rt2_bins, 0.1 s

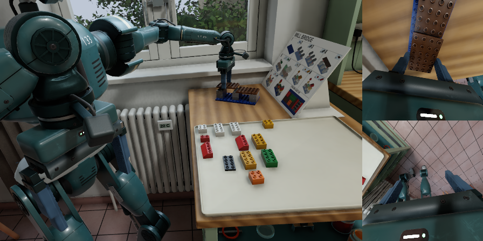R 376 -178 1075, 0 0 -100, 0 -100 0, 110. L 224 694 924, 0 0 -100, 6 -100 0, 63. Base. Camera 636 -314 1315, -50 73 -47, 84 53 -9

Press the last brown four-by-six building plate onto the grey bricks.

0 128 128 128 128 128 128 0 128 127 124 128 128 128 133 128 128 128
